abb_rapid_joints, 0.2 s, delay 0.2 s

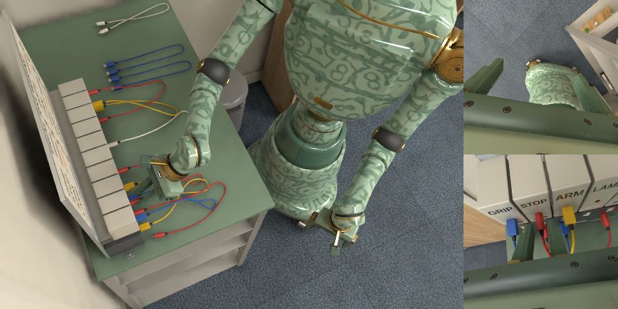R joints 50 14 -29 73 25 -100 86, 669 -288 979, 57 -40 -71, -58 -82 0, 21. L joints 17 -4 -3 90 42 -128 49, 431 198 789, 0 0 -100, 0 -100 0, 110. Torso joints 383. Base. Camera 934 40 2041, -42 -16 -89, -50 87 8
T_ROB_R: MoveAbsJ [50.0,14.0,-29.5,72.7,24.8,-99.6,85.9], vmax, fine, tool0;
T_ROB_R: g_MoveTo 21.3;
T_ROB_L: MoveAbsJ [17.0,-4.3,-3.4,90.1,42.3,-128.3,49.3], vmax, fine, tool0;
T_ROB_L: g_MoveTo 110.0;
Set_torso [382.8];
Set_base [0.0,0.0,0.0];

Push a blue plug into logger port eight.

T_ROB_R: MoveAbsJ [45.8,15.8,-26.4,82.4,26.4,-105.5,86.3], vmax, fine, tool0;
T_ROB_L: MoveAbsJ [16.9,-4.3,-3.4,90.2,42.3,-128.3,49.4], vmax, fine, tool0;
